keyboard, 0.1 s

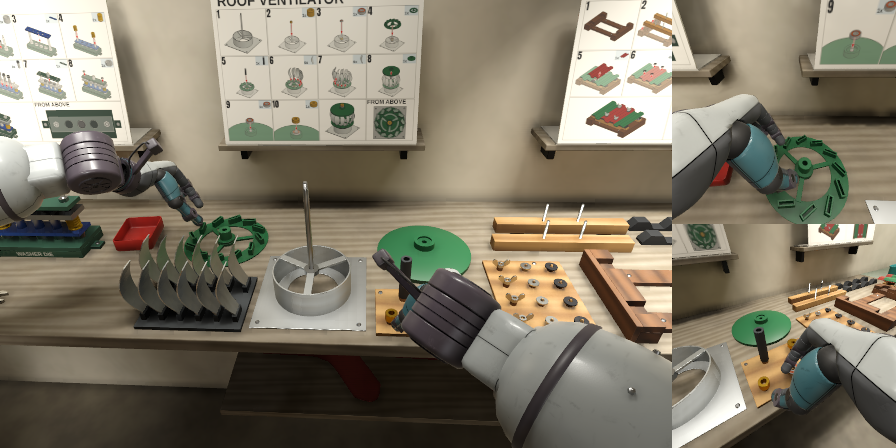R 111 526 521, -36 84 40, 75 0 66, 16, tips 22 31 153, 23 82 154, 9 54 93. L -317 482 806, 48 87 12, 23 1 -97, 29, tips 21 -24 153, 22 -92 155, 8 -54 93. Base. Camera 574, -2 55 84, 100 3 0

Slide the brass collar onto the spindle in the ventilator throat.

R> w1 z5 L> f9 q1 l1
